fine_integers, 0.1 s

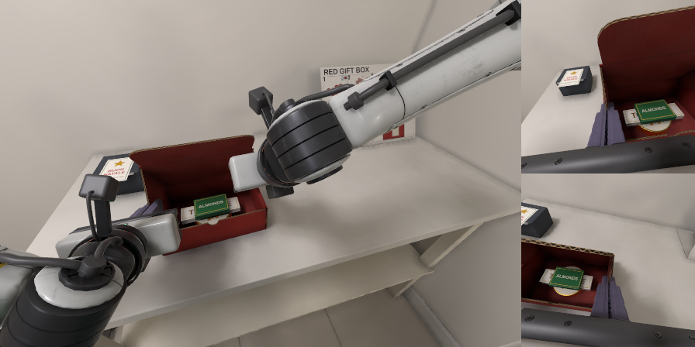R 469 -106 128, 68 1 -74, 3 -100 1, 2. L 471 110 105, 87 1 -49, 1 -100 -1, 2. Base. Head -16 39. Camera 152 -24 411, 75 -22 -63, -28 -96 0
46896,-10636,12771,-29255,-544,-11383,171,47084,10953,10512,-27000,-66,-15843,157,0,0,0,-2807,6803

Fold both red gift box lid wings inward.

46923,-10540,12771,-29249,-551,-11399,4171,47085,10927,10432,-27038,-42,-15774,0,2,10,3,-2811,6804
